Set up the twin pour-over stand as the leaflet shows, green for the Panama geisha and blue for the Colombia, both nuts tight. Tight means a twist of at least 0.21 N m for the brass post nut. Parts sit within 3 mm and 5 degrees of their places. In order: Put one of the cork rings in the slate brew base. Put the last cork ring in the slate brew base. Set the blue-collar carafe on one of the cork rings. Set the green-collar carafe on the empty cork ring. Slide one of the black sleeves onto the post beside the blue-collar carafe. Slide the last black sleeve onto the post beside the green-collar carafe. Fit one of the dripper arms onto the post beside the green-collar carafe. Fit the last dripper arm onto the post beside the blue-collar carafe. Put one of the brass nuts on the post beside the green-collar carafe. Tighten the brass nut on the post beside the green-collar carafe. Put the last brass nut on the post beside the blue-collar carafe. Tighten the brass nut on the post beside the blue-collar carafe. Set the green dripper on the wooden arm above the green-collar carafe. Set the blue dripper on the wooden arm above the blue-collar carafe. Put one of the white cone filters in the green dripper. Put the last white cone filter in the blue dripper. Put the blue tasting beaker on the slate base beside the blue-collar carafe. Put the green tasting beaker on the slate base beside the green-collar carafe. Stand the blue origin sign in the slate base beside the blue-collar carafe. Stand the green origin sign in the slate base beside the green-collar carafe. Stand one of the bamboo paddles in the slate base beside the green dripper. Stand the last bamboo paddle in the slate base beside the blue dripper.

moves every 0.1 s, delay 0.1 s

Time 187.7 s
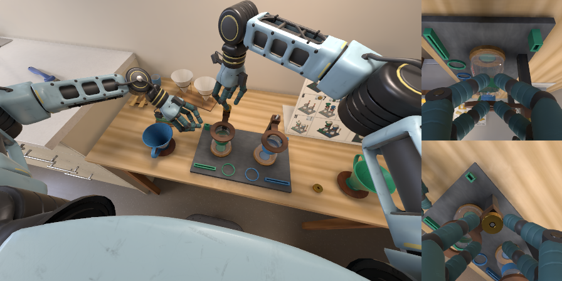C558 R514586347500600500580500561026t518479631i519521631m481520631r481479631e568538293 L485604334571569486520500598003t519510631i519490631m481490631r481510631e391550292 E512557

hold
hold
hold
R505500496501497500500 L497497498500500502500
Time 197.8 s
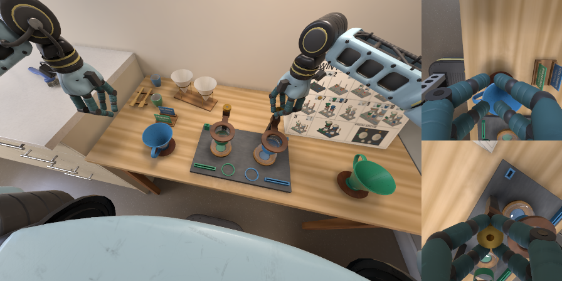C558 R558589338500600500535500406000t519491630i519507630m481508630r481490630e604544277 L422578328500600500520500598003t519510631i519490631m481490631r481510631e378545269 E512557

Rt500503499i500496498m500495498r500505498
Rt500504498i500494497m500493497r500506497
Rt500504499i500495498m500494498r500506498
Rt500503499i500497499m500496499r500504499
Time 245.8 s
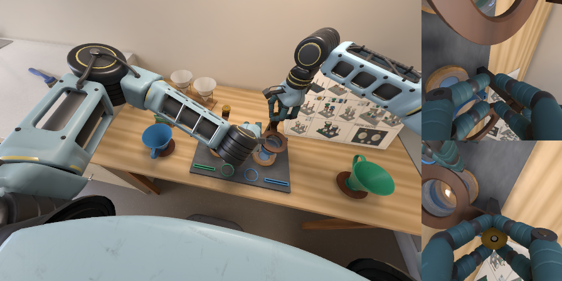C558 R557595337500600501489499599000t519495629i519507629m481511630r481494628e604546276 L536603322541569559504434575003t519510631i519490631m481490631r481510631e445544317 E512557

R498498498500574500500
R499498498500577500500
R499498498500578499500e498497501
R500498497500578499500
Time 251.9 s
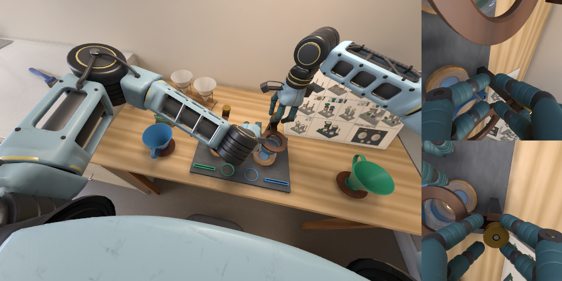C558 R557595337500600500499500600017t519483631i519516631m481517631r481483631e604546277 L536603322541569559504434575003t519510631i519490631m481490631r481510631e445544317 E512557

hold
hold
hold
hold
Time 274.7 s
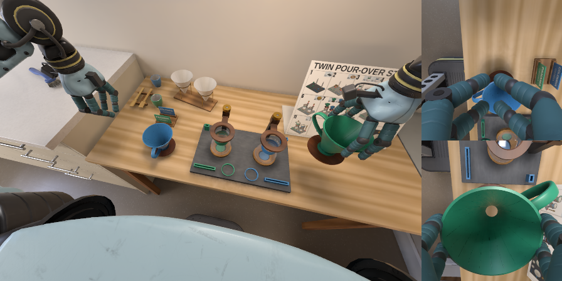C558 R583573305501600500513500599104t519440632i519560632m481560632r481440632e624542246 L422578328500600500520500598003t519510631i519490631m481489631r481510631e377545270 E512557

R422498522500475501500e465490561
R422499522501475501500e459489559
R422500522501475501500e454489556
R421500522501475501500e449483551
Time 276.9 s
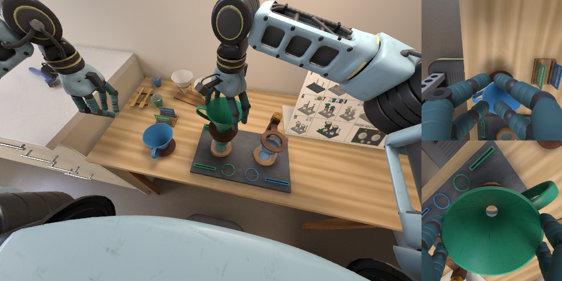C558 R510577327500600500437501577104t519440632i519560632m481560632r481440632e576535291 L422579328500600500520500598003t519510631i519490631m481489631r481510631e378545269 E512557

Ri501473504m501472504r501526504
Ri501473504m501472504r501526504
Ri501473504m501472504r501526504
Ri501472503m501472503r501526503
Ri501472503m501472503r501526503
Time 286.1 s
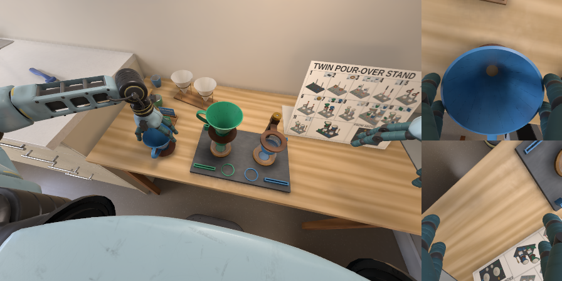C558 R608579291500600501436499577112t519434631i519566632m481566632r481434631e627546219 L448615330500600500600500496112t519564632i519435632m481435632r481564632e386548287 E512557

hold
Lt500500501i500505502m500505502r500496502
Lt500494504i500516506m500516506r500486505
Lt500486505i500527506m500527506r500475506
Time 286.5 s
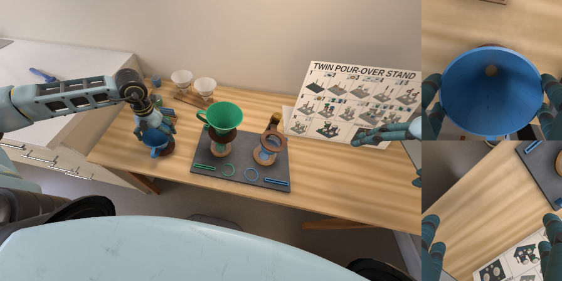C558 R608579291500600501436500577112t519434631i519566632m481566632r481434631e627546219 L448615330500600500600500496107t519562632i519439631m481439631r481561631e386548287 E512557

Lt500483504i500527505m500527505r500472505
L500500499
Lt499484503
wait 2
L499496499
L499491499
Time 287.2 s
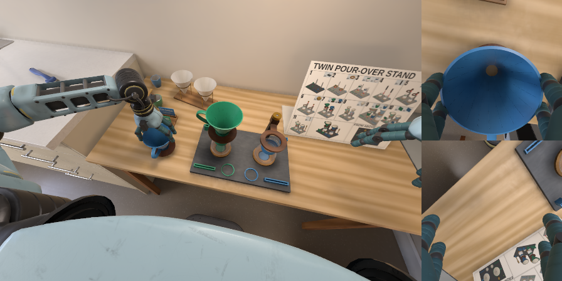C558 R608579291500600501436499577112t519434631i519566632m481566632r481434631e627546219 L448615330500600500600500496104t519560632i519440632m481439632r481560632e386548287 E512557

L499479499
L500466499
L500451499
L500441499
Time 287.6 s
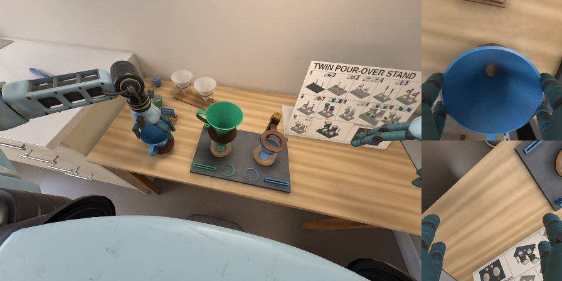C558 R608579291500600501436500577112t519434631i519566632m481566632r481434631e627546219 L448608330500600500600500496104t519560632i519440632m481439632r481560632e385547286 E512557

L500435499
L500434499
L500439499
L500447499
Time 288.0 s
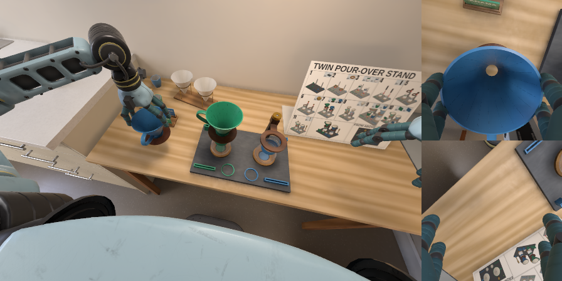C558 R608579291500600501436500577112t519434631i519566632m481566632r481434631e627546219 L448586330500600501600500496104t519560632i519440632m481439632r481560632e386542287 E512557

L500460499e504488504
L500473499e504488503
L499485499e503492502
hold
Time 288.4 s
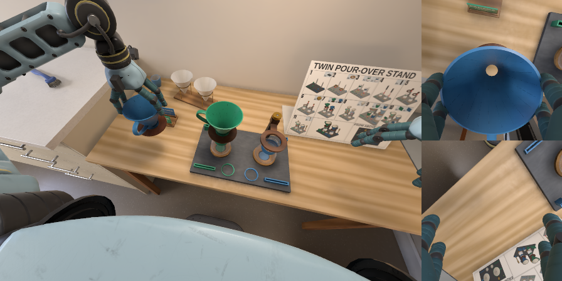C558 R608578291500600501436500577112t519434631i519566632m481566632r481434631e627546219 L448576330500600500600500496104t519560632i519440632m481439632r481560632e387538288 E512557

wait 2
L500499499
hold
B500500499
B502503493
B505508481
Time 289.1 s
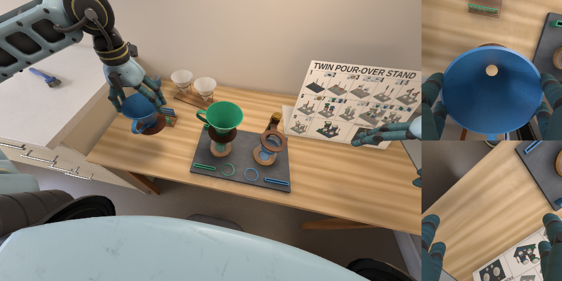C558 R608578291500600501436500577112t519434631i519566632m481566632r481434631e627546219 L448575330500600500600500496104t519560632i519440632m481439632r481560632e387538288 E512557

B508515467
B512520453
B515525442
B518528433
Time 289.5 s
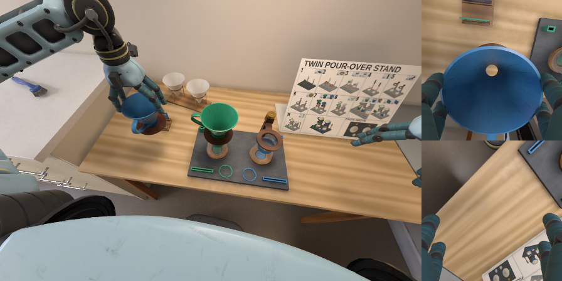C557 R608579291500600501436499577112t519434631i519566632m481566632r481434631e627546220 L448575331500600500600500496104t519560632i519440632m481439632r481560632e387538288 E512557

B519531426
B521532422
B521533420
B521533422
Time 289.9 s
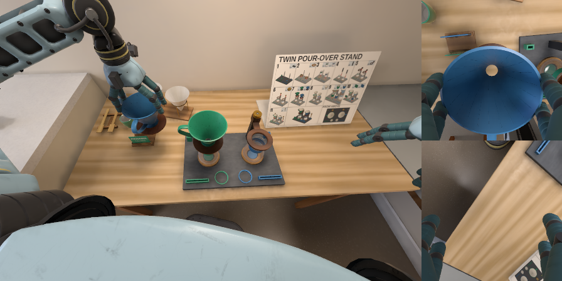C558 R608578291500600501436499577112t519434631i519566632m481566632r481434631e625546217 L448575331500600500600500496104t519560632i519440632m481439632r481560632e388538293 E512557

B519531427
B517528434
B515523443
B512519455
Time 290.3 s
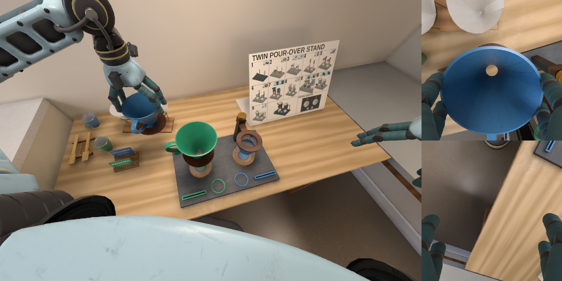C558 R608578290500600501436500577112t519434631i519566632m481566632r481434631e628546219 L448575330500600500600500496104t519560632i519440632m481439632r481560632e388538288 E512557

Li501527504m501527504r501473504 B508513468
B504508482
hold
hold
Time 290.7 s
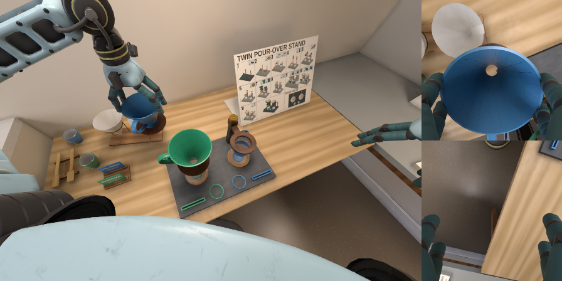C558 R608578290500600500436500577112t519434631i519566632m481566632r481434631e627546219 L448575330500600500600500496104t519560632i519440632m481439632r481560632e387538287 E512557

hold
hold
hold
Li501527504m501527504r501473504
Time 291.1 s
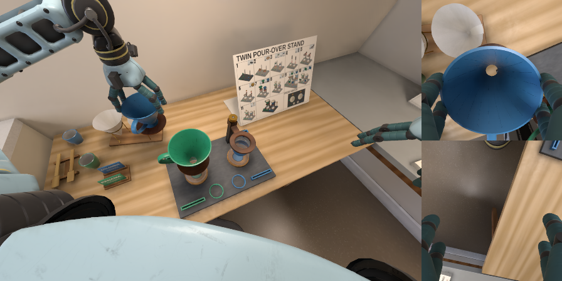C558 R608578291500600501436499577112t519434631i519566632m481566632r481434631e627546220 L448575330500600500600500496104t519560632i519440632m481439632r481560632e387538288 E512557

Lt498484503i501527504m501527504r501473504
Li501527504m501527504r501473504
Li501527504m501527504r501473503
Li501527504m501527504r501474503
Li501527504m501527504r501474503
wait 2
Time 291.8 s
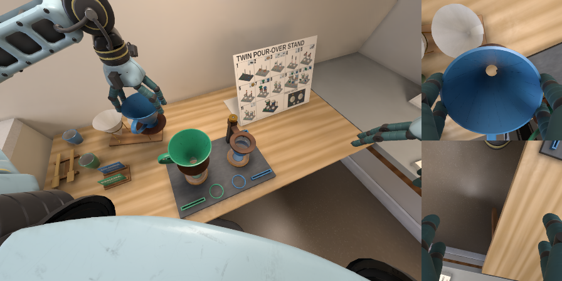C558 R608578291500600501436500577112t519434631i519566632m481566632r481434631e627546219 L448575330500600500600500496104t519560632i519439632m481439632r481560632e387538288 E512557

L502495498500498500500
L506490498500494500500
L514479496500487500500
L523468495500479500500
L534458493500471500500
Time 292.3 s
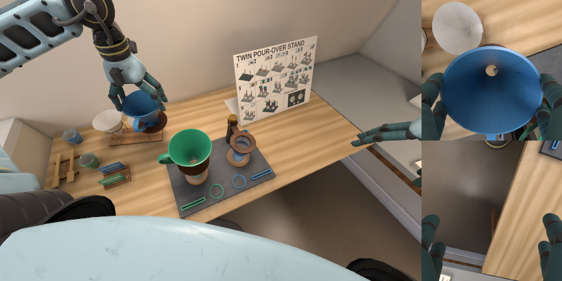C558 R608578291500600501436500577112t519434631i519566632m481566632r481434631e627546219 L451572330500600500600500504104t519560632i519439632m481439632r481560632e388537289 E512557

L543451491500465500500
L552451489500461500500
L558454488500460500500e545462524
L564462486500459500500
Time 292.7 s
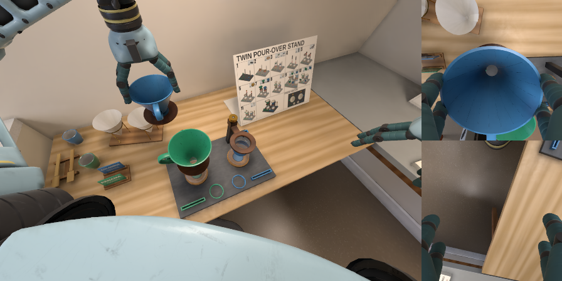C558 R608578291500600501436500577112t519434631i519566632m481566632r481434631e627546219 L464557328500600500592500540104t519560632i519439632m481439632r481560632e397529296 E512557

L569470485500458499500
L573480485500458499500
L575488485501458499500
L576495485500458499500
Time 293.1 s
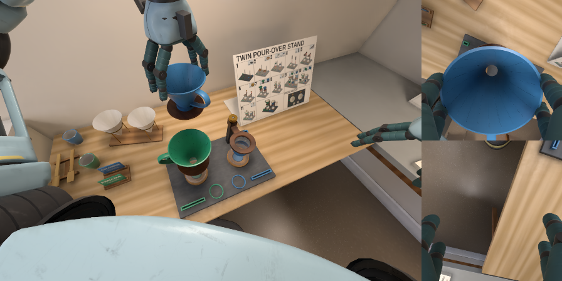C558 R608579290500600501436500577112t519434631i519566632m481566632r481434631e627546219 L485548324500600500566500575104t519560632i519439632m481439632r481560632e413518303 E512557

L576501484500458499500e564477504
L574509484500458499500
L570519485501458499500
L561533488501458499500
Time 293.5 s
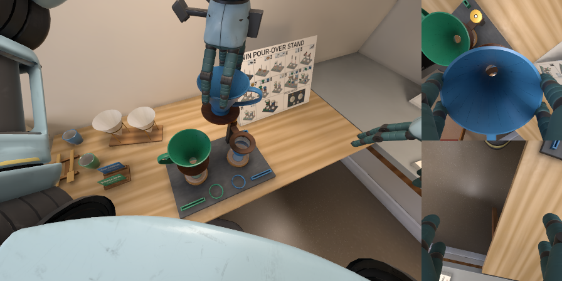C558 R608579290500600500436500577112t519434631i519566632m481566632r481434631e627546219 L509549319499600499526501597104t519560632i519439632m481439632r481560632e433510305 E512557

L550546490501459498500
L534555493501461498500
L521558495500465498500
L510552497500473498500
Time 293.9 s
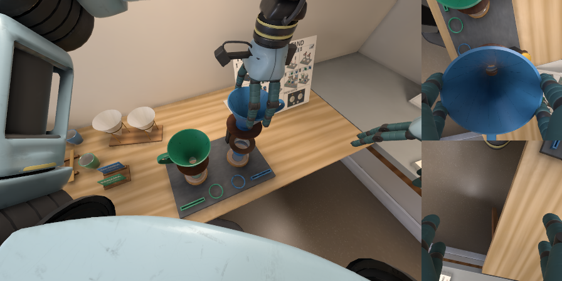C558 R607579290500600501436499577112t519434631i519566632m481566632r481434631e626546219 L524562317499600500483500598104t519560632i519439632m481439632r481560632e448510306 E512557

L504543498500481499500
L501530499
L499519499
L498509499500498499500
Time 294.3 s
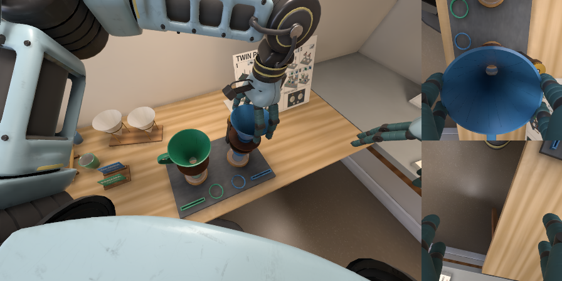C558 R607579290500600501436499577112t519434631i519566632m481566632r481434631e627546219 L527576316500600500462500593104t519560632i519439632m481439632r481560632e451514308 E512557

L498504499
hold
hold
hold
hold
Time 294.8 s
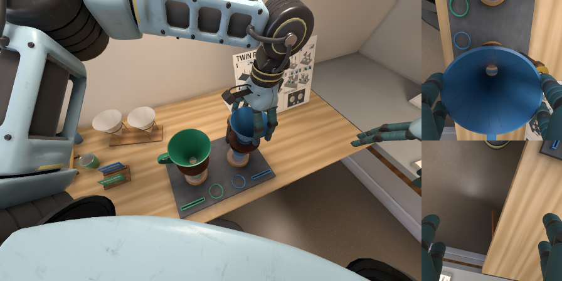C558 R607579290500600501436499577112t519434631i519566632m481566632r481434631e627546219 L527577316501600500462500592104t519560632i519439632m481439632r481560632e450514308 E512557

hold
hold
L498499500
hold
hold
L498499499
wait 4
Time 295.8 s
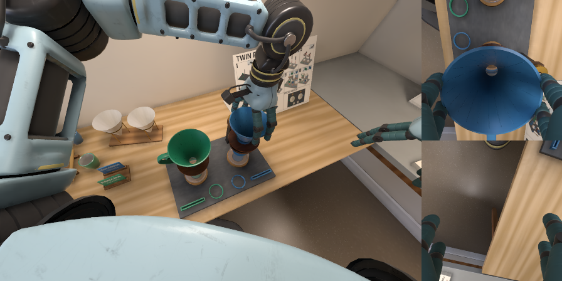C558 R607579290500600501436499577112t519434631i519566632m481566632r481434631e627546219 L526577316501600500462500592104t519560632i519439632m481439632r481560632e450514308 E512557

L498499498
L498500498
L498502498
L498505499
L499507499
L499508499
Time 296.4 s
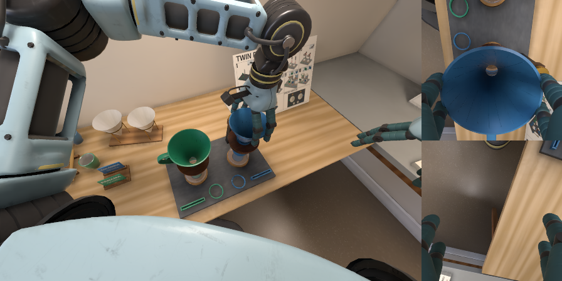C558 R607579290500600501436499577112t519434631i519566632m481566632r481434631e627546219 L526578316501600500462500592104t519560632i519439632m481439632r481560632e450515308 E512557

L499508499
L499507499
L498506499
hold
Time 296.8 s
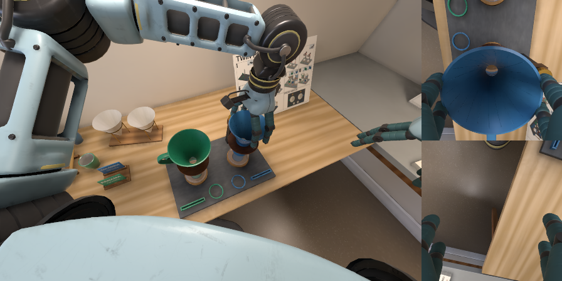C558 R607579290500600501436499577112t519434631i519566632m481566632r481434631e627546219 L526581316501600500462500592104t519560632i519439632m481439632r481560632e450516309 E512557

L498502499
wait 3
Lt500488503i500520504m500521504r500481504
Lt500496501i500507502m500507502r500494502
Lt500501500i500499500m500499500r500501500
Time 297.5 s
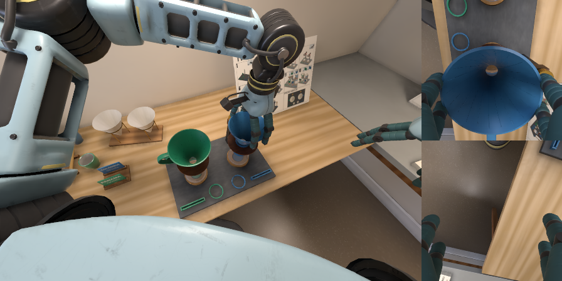C558 R607579290500600501436499577112t519434631i519566632m481566632r481434631e627546219 L526582316501600500462500592108t519562632i519438632m481438632r481562632e450516309 E512557

Lt500502500i500498500m500498500r500502500
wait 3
Lt499499501
L499498499r500499501
L499494499i500501501m500501501
L499489499
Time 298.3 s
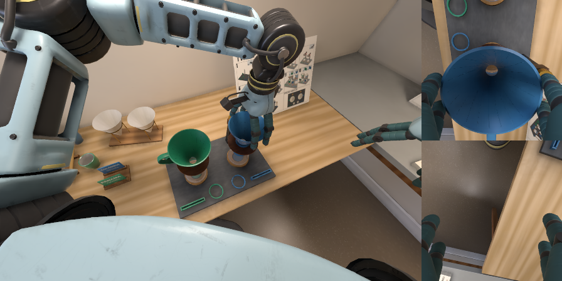C558 R607579290500600501436499577112t519434631i519566632m481566632r481434631e627546219 L526581316501600500462500592110t518563633i519436632m481436632r481563632e450516309 E512557

L499481499
L499475499m500501500
L499474499t500501499i500499499m500499499r500501499
L499478499t500503499i500498499m500498499r500502499
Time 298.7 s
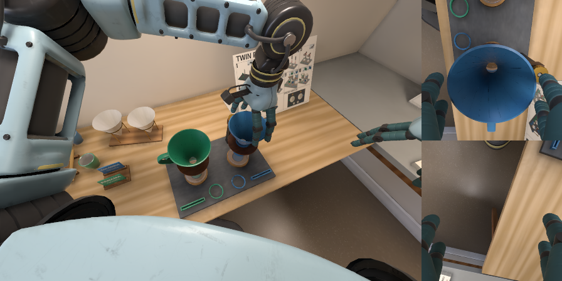C558 R607579290500600501436499577112t519434631i519566632m481566632r481434631e627546219 L526576316501600500462500592109t518562633i519437633m481437633r481562633e450514308 E512557

L499486499i500497499r500503499
Lt500503499i500498499m500498499r500503499
hold
Li500499499
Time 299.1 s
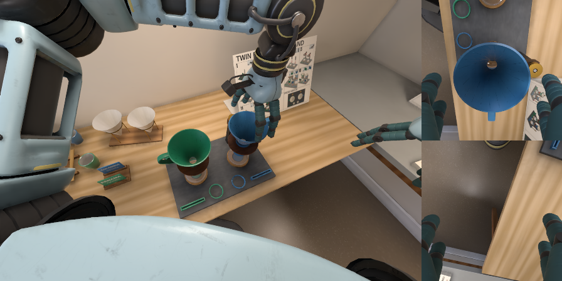C558 R607579290500600501436499577112t519434631i519566632m481566632r481434631e627546219 L526572316501600500462500592112t518565632i519435632m481435632r481565632e450513307 E512557

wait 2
L494499500
L487497502
L474494505
L460491508
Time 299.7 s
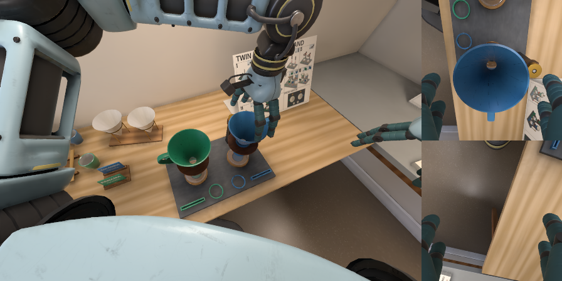C558 R607579290500600501436499577112t519434631i519566632m481566632r481434631e626546219 L524571317501600500462500592112t518566632i519434631m481434631r481566631e446512307 E512557

L445488511e451495496
L433486513
L426486515
L423488515
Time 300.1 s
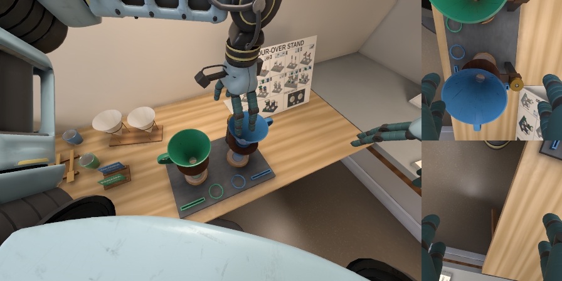C558 R607579290500600501436499577112t519434631i519566632m481566632r481434631e626546219 L511568319501600500462500592112t518566632i519434631m481434631r481566631e435511306 E512557

L421490516
L421492516
L420495516500499502500
L420497516
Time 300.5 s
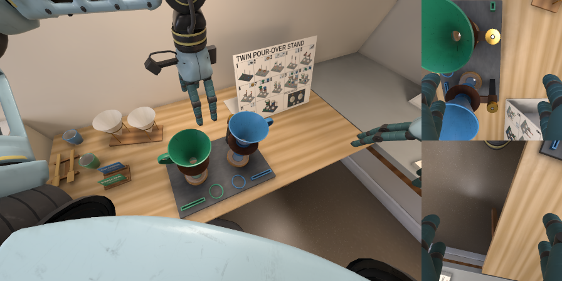C558 R608579290500600501436499577112t519434631i519566632m481566632r481434631e627546219 L488565325502600500462501592112t518566632i519434631m481434631r481566631e414515301 E512557

L420499515e449523471
L420500515e454524469
L420501515
L421504516
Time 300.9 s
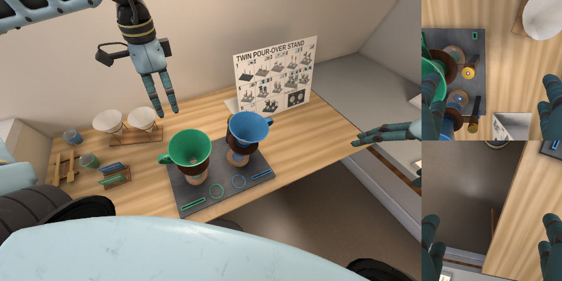C558 R608578290500600501436499577112t519434631i519566632m481566632r481434631e627546219 L461564330502600501461500592112t518566632i519434631m481434631r481566631e393524290 E512557

L421509516
L422515516
L425523515
L427530514
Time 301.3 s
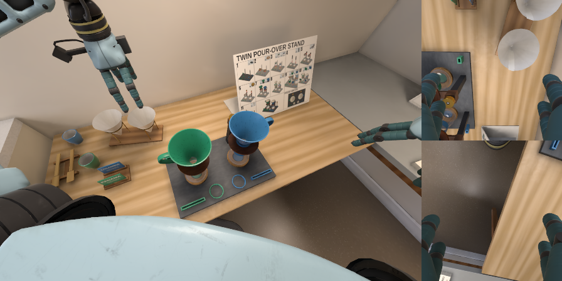C558 R608578291500600501436499577112t519434631i519566632m481566632r481434631e627546220 L437567336502600500461500592112t518566632i519434631m481434631r481566631e384534281 E512557

L431537513
L433543512
L438547511
L442549511
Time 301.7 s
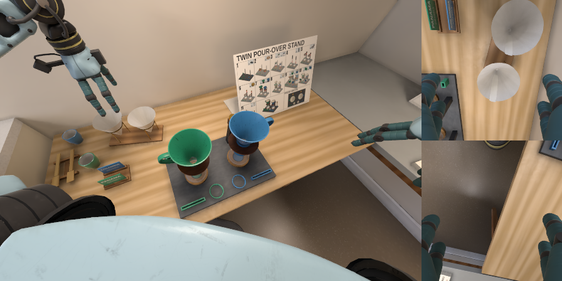C558 R608578291500600501436499577112t519434631i519566632m481566632r481434631e627546220 L416578340501600500461501592112t518566632i519434631m481434631r481566631e379542274 E512557

L450546509
L460541507
L473531504
L484522502501499501500
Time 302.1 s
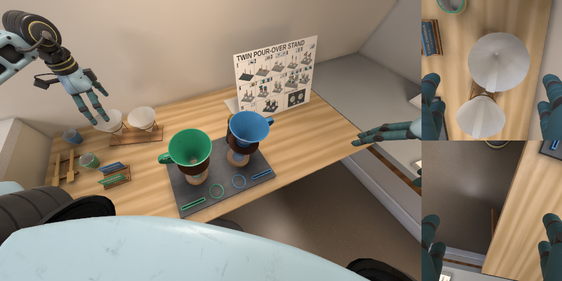C558 R608578291500600501436499577112t519434631i519566632m481566632r481434631e627546220 L402591343501600500461501592112t518566632i519434631m481434631r481566631e378546271 E512557

L493513500
hold
L499502499
hold
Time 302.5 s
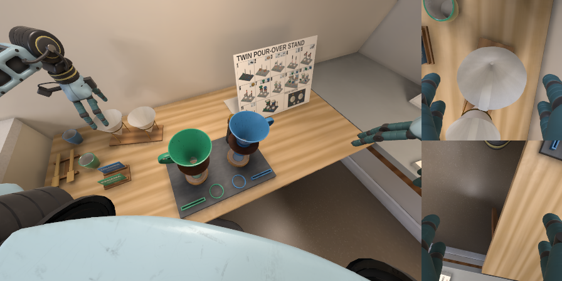C558 R608578291500600501436500577112t519434631i519566632m481566632r481434631e627546220 L398596343501600500460500592112t518566632i519434631m481434631r481566631e377547270 E512557

hold
hold
hold
L501499499
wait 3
L501506499
L502513500
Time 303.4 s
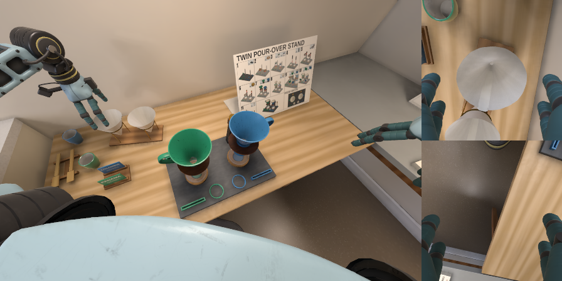C558 R608578291500600501436500577112t519434631i519566632m481566632r481434631e627546220 L398596343500600500460500592112t518566632i519434631m481434631r481566631e377547270 E512557

L503521500499500501500
L502525500
L502523499
L501517499
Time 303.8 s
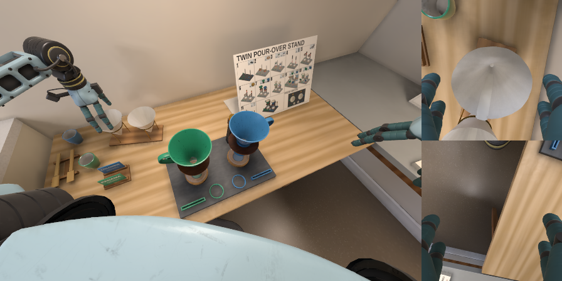C558 R608578291500600501436500577112t519434631i519566632m481566632r481434631e627546220 L399604344499600499460500592112t518566632i519434631m481434631r481566631e378547271 E512557

L501510499
L500504499
hold
hold
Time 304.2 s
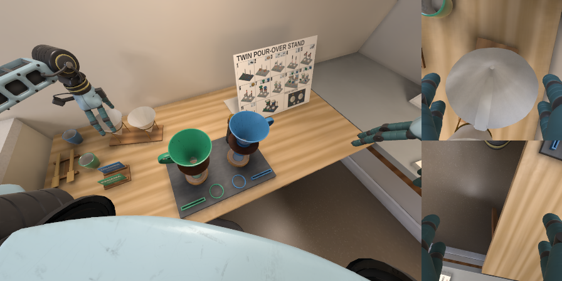C558 R608578291500600501436500577112t519434631i519566632m481566632r481434631e627546220 L399606344499600499460500592112t518566632i519434631m481434631r481566631e378548271 E512557

hold
Lt500488500i500513500m500512500r500488500
hold
Li500512500m500511500
Lt500502499i500501500m500502500r500497499
Lt500499501i500505502m500504502r500498501
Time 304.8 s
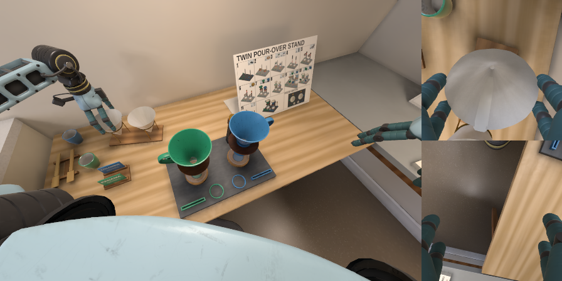C558 R608578291500600501436500577112t519434631i519566632m481566632r481434631e627546220 L399606344499600499460500592100t518557631i519442630m481442631r481557631e378548271 E512557

Lm500503502
Li500505502r500498502
hold
Li500503501r500497501
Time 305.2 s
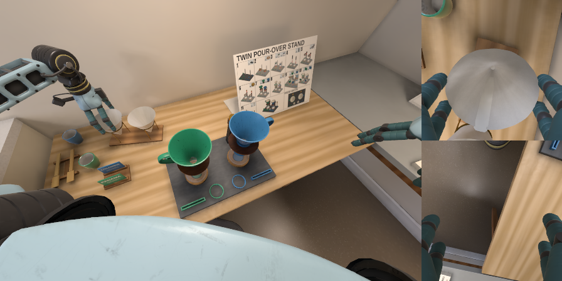C558 R608578291500600501436500577112t519434631i519566632m481566632r481434631e627546220 L399606344499600499460500592100t518559631i519442631m481443632r481558632e378548271 E512557

hold
hold
L500495499
L500488499
L501473499
